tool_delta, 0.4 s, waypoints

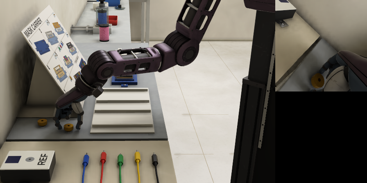R -188 508 963, 0 100 0, -100 0 -3, 24, tips 13 14 104, 13 64 105, 5 37 62, -9 34 56, -18 33 51. Base. Camera 522, 0 38 92, 100 -1 0

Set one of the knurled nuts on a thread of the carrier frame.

R500500500500500500491t500506500i500494500m500500500r500500500l500500500
